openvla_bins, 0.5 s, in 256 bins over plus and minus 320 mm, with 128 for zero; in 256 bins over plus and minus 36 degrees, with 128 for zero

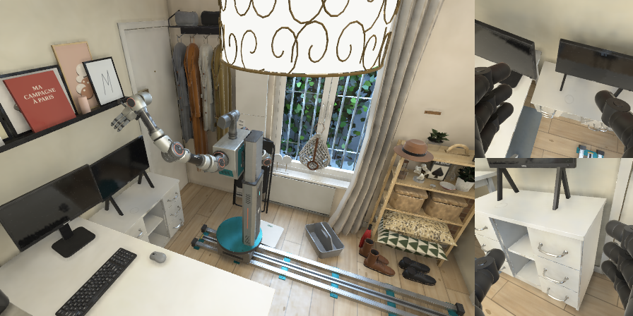R -295 90 2330, -97 22 -2, -13 -50 85, 100, tips 0 -60 145, 23 58 147, 0 58 147, -23 58 147. L -689 -206 1485, -73 51 46, 18 -50 85, 85, tips 0 52 145, 23 -50 147, 0 -50 147, -23 -50 147. Base. Camera 2060, -1 -86 -51

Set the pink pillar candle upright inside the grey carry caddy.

128 112 119 128 128 128 203 128 128 128 128 128 128 128 128 128 128 128 128 128 113 119 128 128 128 172 128 128 128 128 128 128 128 128 128 128 128 128 128 128 128
